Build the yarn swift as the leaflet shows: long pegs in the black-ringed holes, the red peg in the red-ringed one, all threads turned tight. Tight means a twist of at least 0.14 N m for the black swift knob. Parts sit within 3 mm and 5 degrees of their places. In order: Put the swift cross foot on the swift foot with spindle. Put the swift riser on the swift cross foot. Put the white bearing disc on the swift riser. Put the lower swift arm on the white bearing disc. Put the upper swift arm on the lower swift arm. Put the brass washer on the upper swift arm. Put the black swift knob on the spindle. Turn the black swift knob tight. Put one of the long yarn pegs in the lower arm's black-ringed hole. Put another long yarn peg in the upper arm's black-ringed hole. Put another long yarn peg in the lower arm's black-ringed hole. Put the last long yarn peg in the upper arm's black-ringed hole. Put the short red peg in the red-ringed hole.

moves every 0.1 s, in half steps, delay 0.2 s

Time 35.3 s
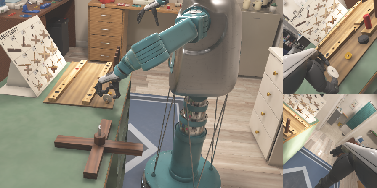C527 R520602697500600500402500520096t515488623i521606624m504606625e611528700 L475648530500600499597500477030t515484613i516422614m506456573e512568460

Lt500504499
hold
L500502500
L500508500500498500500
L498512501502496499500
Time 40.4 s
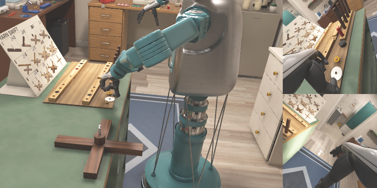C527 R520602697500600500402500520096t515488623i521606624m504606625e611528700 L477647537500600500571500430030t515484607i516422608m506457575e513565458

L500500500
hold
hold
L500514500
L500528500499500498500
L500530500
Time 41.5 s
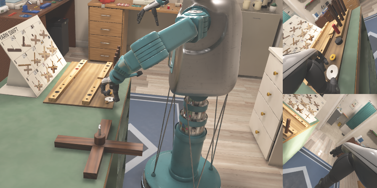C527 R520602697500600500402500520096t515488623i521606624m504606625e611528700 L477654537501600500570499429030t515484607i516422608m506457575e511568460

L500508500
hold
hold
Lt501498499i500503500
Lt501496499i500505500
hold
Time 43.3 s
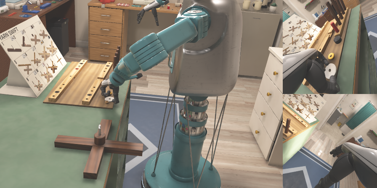C527 R520602697500600500402500520096t515488623i521606624m504606625e611528700 L477655537500600500570500429024t517480606i517426607m506456568e511569460

L502494499
L500488500t500497500i501504500m500499498
L500482500
L500482500
L500482500
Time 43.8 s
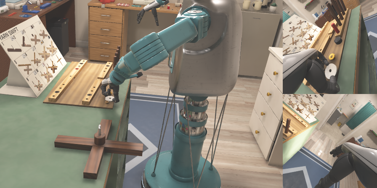C527 R520602697500600500402500520096t515488623i521606624m504606625e611528700 L477653537500600500570500429024t516480607i517427608m506456565e512568460

L500484500t500496499i500504499
hold
hold
hold
L498490482
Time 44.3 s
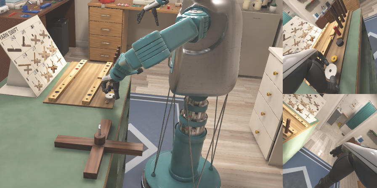C527 R520602697500600500402500520096t515488623i521606624m504606625e611528700 L477650537500600500570499429024t516480607i517427608m506455565e513567459

L498478463500498500500
L499464437
L499456418500498500500
L499452405
L499454399500498500500
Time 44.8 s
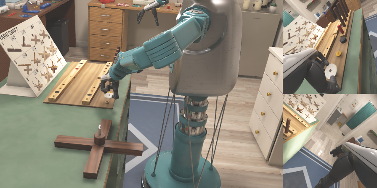C527 R520602697500600500402500520096t515488623i521606624m504606625e611528700 L476643525500600500571500430024t516480607i517427608m506455565e526563451

L498456397500498500500
L498460397500498500500
L497464395
L497466393499498498500
L498470392
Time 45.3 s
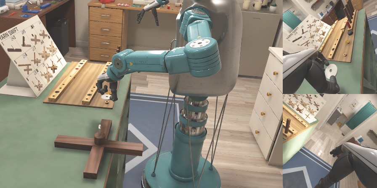C527 R520602697500600500402500520096t515488623i521606624m504606625e611528700 L476632498500600501573501431024t516480607i517427608m506455565e553565446

L498474392500498500500
L498480391498496501500
L495484389
L497490395e502508499
L496494404500498500500e495512504
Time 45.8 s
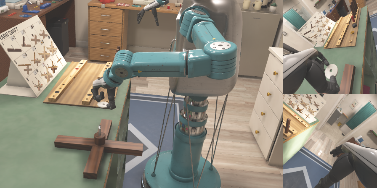C527 R520602697500600500402500520096t515488623i521606624m504606625e611528700 L476626469500600500574500433024t516480607i517427608m506455565e562566446

L498498427
L498498452
L500500477
hold
hold
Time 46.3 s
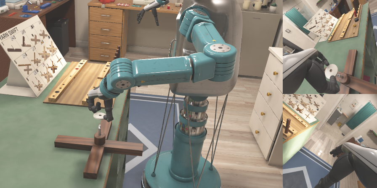C527 R520602697500600500402500520096t515488623i521606624m504606625e611528700 L476625452500600501575501434024t516480607i517427608m506455565e560567446

hold
L499514503497498499500
L497526503
L499530503
L500526500
L500524500
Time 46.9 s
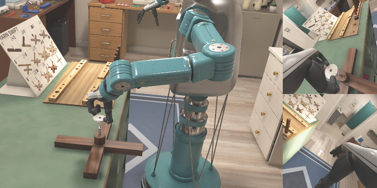C527 R520602697500600500402500520096t515488623i521606624m504606625e611528700 L475628452501600500575499434024t516480607i517427608m506455565e560567446

L500522500
L500518500
L500516500
hold
hold
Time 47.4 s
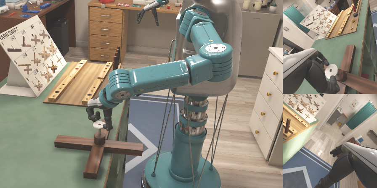C527 R520602697500600500402500520096t515488623i521606624m504606625e611528700 L475634452501600500575499434024t516480607i517427608m506455565e559568446

hold
L500512500
L500526500
L500532500
L500530500
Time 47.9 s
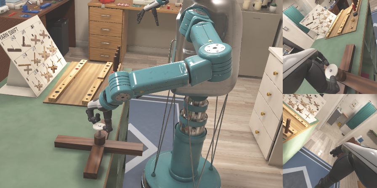C527 R520602697500600500402500520096t515488623i521606624m504606625e611528700 L475636452501600500575499434024t516480607i517427608m506455565e558568446

L500526500
L500518500
L500510500
hold
hold
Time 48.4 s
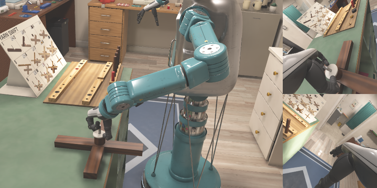C527 R520602697500600500402500520096t515488623i521606624m504606625e611528700 L475643452500600500575500434024t516480607i517427608m506455565e556568446

L500502500t500497499
L500500500t500499500i500501500
L500498500t500501500i500499500
L500494500498498501500t500502500i500498500
L500482500i500497500
L500468500500500500500t499506503i499493503m500501504
L500452500t499508507i499492507m500500506
L500442500i499493507m500501507e517498500
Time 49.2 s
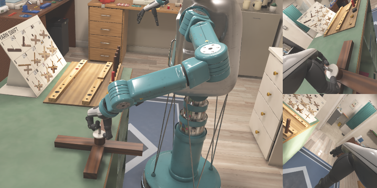C527 R520602697500600500402500520096t515488623i521606624m504606625e611528700 L475640452500600499576499435027t516482607i516425608m506455565e557568446

L500450500m500500505e511502500
L500466500i500499501m500500503
L500484500m500500502
L500494500
hold
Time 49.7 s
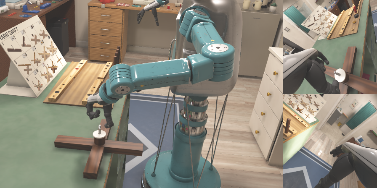C527 R520602697500600500402500520096t515488623i521606624m504606625e611528700 L475629452500600499576499435038t516489614i515417615m506456573e560567446

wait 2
Lt500502502i500497503m500500504
Lt501509507i502490508m499495522
Lt500516510i504482509m499472544
Lt498518507i507484506m500448544
Lt499513502i506493502m501448527
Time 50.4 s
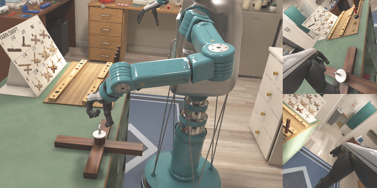C527 R520602697500600500402500520096t515488623i521606624m504606625e611528700 L475628452500600499576499435048t516495619i516409621m505456588e560567446

Lt501506500i505496500m501462508
Lt501503499m501482500
hold
Li500499500
hold
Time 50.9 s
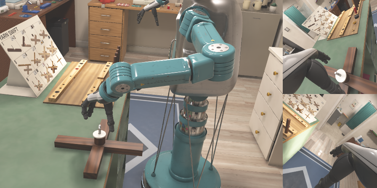C527 R520602697500600500402500520096t515488623i521606624m504606625e611528700 L475628452500600499576499435096t516511623i524395624m506395625e560567446

hold
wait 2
L498488513500498500500t499488502i500506501m500506500
L497478533500496500500t499483502i500511501m500512500
L493482564500492500500t500483501i500511500m500513500
L489492591500488500500t500488500i500507499m500513500
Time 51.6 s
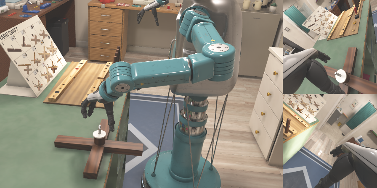C527 R520602697500600500402500520096t515488623i521606624m504606625e611528700 L475627454500600499576499435093t515506624i524399626m506397625e561567446

L487494608500486500500t500496500i500507499m500512500e493492498
L488494612500486500500t500496500i500504500m500505500e480494498
L488494612503486501500i500505500m500505500
L489498614503484501500i500505500
L487502615502486499500t499500500i501500500m500501500
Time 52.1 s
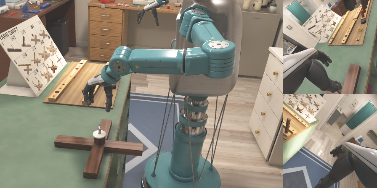C527 R520602697500600500402500520096t515488623i521606624m504606625e611528700 L472624479500600498583499444064t515491624i524412625m506414625e557564446

L486504613502486499500t500495500i500501500m500502500
L486508613502488499500t500499500i500502500m500501500
L488512612501488502500t500498500
L488514612501486502500t500502500
L486516613503486501500
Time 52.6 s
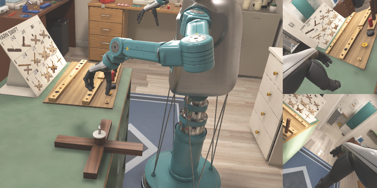C527 R520602697500600500402500520096t515488623i521606624m504606625e611528700 L468625509501600499589499454057t515488624i524416625m506417625e536562448

L486518613502484499500e375498561
L488520610502482499500e376502577
L487520608501482502500e384510591
L488522610500482500500e393516601
L488524612500482500500e404520612
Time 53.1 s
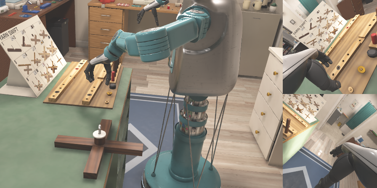C527 R520602697501600500402500520096t515488623i521606624m504606625e611528700 L465630539501600499595499468058t515489624i524417625m506417625e504563465

L488524610503484501500e421524614
L490524605503486501500e440528612
L491522594500488500500e455526602
L493518572500490500500e471520582
L496512548
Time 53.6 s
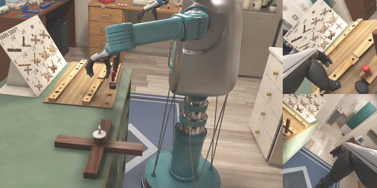C527 R520602697500600500402500520096t515488623i521606624m504606625e611528700 L461637567501600500598500482058t515489624i524417625m506417625e485569494

L497506522501498502500
hold
L500500500
hold
hold
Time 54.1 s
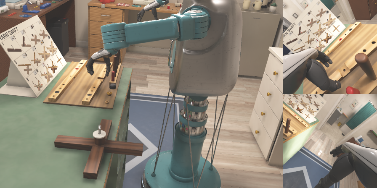C527 R520602697500600500402500520096t515488623i521606624m504606625e611528700 L460639576500600500599500486058t515489624i524417625m506417625e483571501

L497514499t500495500i500505500m500505500
L494528496
L494540496i500505500m500505500
L495544498t500496500i500505500m500505500
L497538499t500496500i500505500m500505500
L498528501t500496500i500505500m500505500
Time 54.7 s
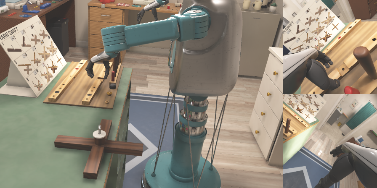C527 R520602697500600500402500520096t515488623i521606624m504606625e611528700 L459645575500600500599500486048t515485624i524422625m506422625e483575502

L500514500t500496500i500505500m500505500
Lt500496500i500505500m500505500
Lt500496500i500505500m500505500
Lt500495500i500505500m500505500
Lt500495500i500506500m501500500
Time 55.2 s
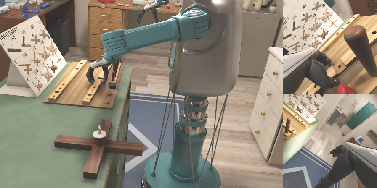C527 R520602697500600500402500520096t515488623i521606624m504606625e611528700 L459650575500600500599500486034t515479625i524430626m506430625e484577502

Lt500498500i500503500m500499500
Lt501486497i499507498m500507498
L500502500t502472490i498514495m499514494
Lt504461484i497520493m499519492
L500490500e497488499
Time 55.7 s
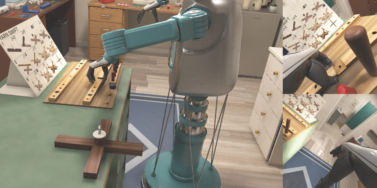C527 R520602697500600500402500520096t515488623i521606624m504606625e611528700 L459650575500600500599500486027t515475624i524433625m506433625e484577502

L499468498t504462484i497521493m499518493e496476495
L497450480500498500500e500468475
L497446450m499519492e510464444
L494448422502500499500e526462417
L491454401502500499500e541464399
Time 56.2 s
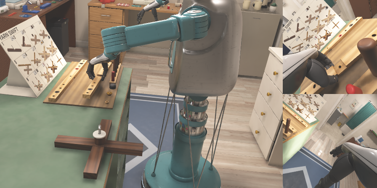C527 R520603697500600500402500520096t515488623i521606624m504606625e611528700 L459642570500600500599500486026t515474624i523433626m506434625e484572496

L492460393502498499500e553468397
L494464392e564468397
L492464391
L495466389501498497500
L499468388
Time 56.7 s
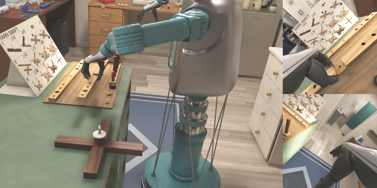C527 R520602697500600500402500520096t515488623i521606624m504606625e611528700 L457631543500600501599500487026t515474624i523434626m506434625e499563470

L503472389
L507474387500498500500
L512478388
L515482387
L517484386502498499500
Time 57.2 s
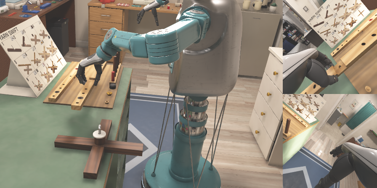C527 R520602697500600500402500520096t515488623i521606624m504606625e611528700 L459624513501600502599500489026t515474624i523434626m506434625e526562451

L520486387
L522490388e596508483
L524490388500498500500e590512490
L527492389502498499500e580512498
L529494388
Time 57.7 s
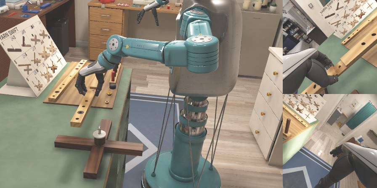C527 R520602697500600500402500520096t515488623i521606624m504606625e611528700 L464621483501600503599499490026t515474624i523434626m506434625e552563446

L531496388500498500500
L530496392500498500500
L530496396e538508506
L527498414e527512505
L519498438500498500500
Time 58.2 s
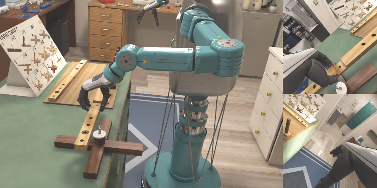C527 R520602697500600500402500520096t515488623i521606624m504606625e611528700 L472620455501600505600500491026t515474624i523434626m506434625e567564447

L511498464
hold
hold
hold
hold
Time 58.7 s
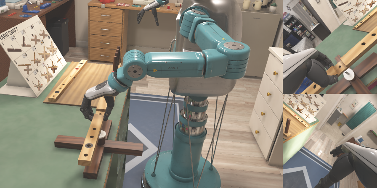C527 R520602697500600500402500520096t515488623i521606624m504606625e611528700 L475620446501600505600500492026t515474624i523434626m506434625e570566447

L500514500502502499500
L497526499502504499500
L497530499502504499500
L499524498t503462483
L500522500
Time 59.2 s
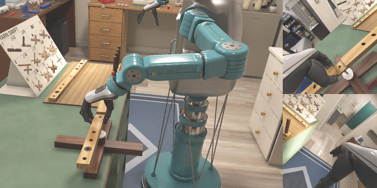C527 R520602697500600500402500520096t515488623i521606624m504606625e611528700 L475624446501600506600499490026t515474624i523434626m506434625e569566447

L500520500
L500518500
L500514500
L501508502
hold
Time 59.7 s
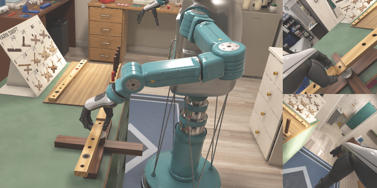C527 R520602697500600500402500520096t515488623i521606624m504606625e611528700 L475629445501600506599499490026t515474624i523434626m506434625e568566447

hold
hold
L500516500
L500534500
L500536500
L502526499e497510499
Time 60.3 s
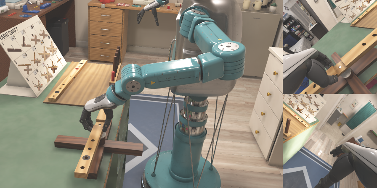C527 R520602697500600500402500520096t515488623i521606624m504606625e611528700 L475632446501600506599499490026t515474624i523434626m506434625e567566447

L502514499
hold
L500500500
hold
hold
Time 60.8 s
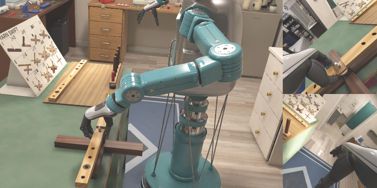C527 R520602697500600500402500520096t515488623i521606624m504606625e611528700 L475637445501600506599500490026t515474624i523434626m506434625e566568447

Lt501480494i500511497m500509497
Lt499500500i500501500m500501500
L500498500t500501500i500499500m500499500
L502492499t500501500i499498500m500499500
L502476499t500501500i499498500m500498500
L498460507t500502500i499497500m500497500
